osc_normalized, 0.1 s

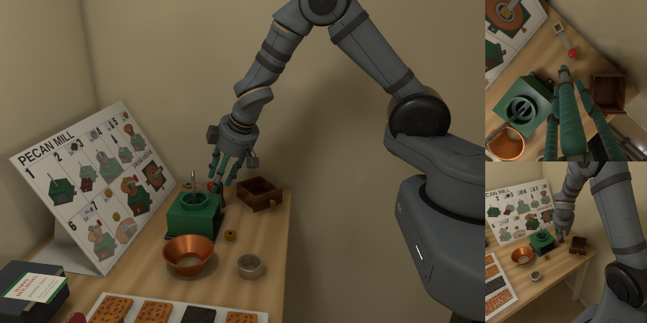R 563 -267 77, 35 -23 -91, -13 -97 20, 44. Camera 361 590 544, 14 -90 -42, -99 -16 0

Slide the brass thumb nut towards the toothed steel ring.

[-0.041, 0.073, 0.067, 0.042, 0.029, -0.046, 0.31]
